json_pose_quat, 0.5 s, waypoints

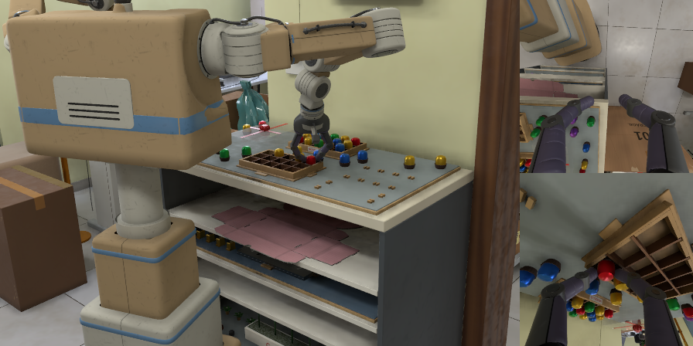R 399 -277 48, 37 17 -91, -42 91 0, 22, tips 0 -20 146, 0 19 147. L 316 259 185, -1 0 -100, 26 97 0, 35, tips 0 26 147, 0 -25 146. Base. Camera -1097 -814 550, 86 40 -32, 40 -91 -4
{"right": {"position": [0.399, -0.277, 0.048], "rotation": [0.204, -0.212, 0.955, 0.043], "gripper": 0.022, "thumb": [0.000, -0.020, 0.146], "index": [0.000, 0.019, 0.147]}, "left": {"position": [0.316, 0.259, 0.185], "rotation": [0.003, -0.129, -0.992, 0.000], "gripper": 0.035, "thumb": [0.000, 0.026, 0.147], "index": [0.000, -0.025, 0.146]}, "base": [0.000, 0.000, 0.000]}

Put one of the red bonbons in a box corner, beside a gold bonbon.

{"right": {"gripper": 0.030, "thumb": [0.000, -0.024, 0.146], "index": [0.000, 0.022, 0.147]}, "left": {"position": [0.316, 0.259, 0.186], "index": [0.000, -0.025, 0.147]}}
